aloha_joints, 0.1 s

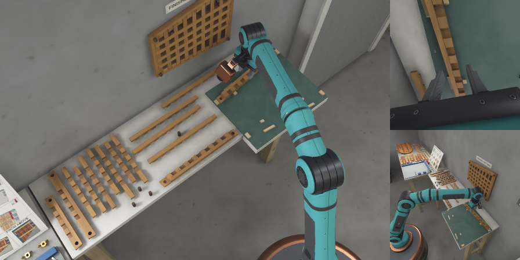R joints 27 25 69 0 86 -116, 812 -381 82, 0 1 -100, -100 2 0, 44. Camera 268 433 1419, 33 -32 -89, -70 -71 -1
[0.471, 0.428, 1.209, 0.008, 1.500, -2.027, 0.40]

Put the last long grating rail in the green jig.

[0.406, 0.340, 1.318, 0.008, 1.480, -1.944, 0.40]
